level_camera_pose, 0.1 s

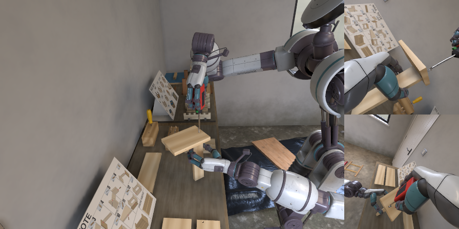R 75 433 844, 2 100 0, -51 1 -86, 36, tips 21 29 153, 30 84 154, 6 85 154. L 60 670 839, -46 -9 88, 88 5 46, 48, tips 22 -23 153, 30 -92 154, 6 -92 155. Base. Camera 1704, -5 49 87, 100 9 0
R519608461502600500449501414036t500500500i500500500m500500500 L515668460454491588588505546048t500500500i500500500m500500500 B500500500

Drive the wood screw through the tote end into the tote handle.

R519609461502600500449501414021t503538488i500472490m501485494 L515669460454492588588506546033t499459487i499528492m500512497
